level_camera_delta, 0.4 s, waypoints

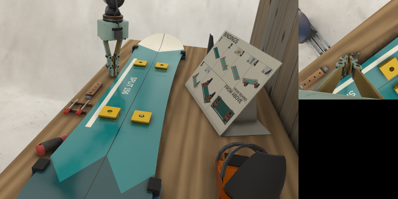R -143 490 1235, 0 100 1, 82 0 57, 3. Base. Camera 483, 3 46 89, 100 -7 0

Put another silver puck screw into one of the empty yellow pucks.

R484497486497500499497 B500500500
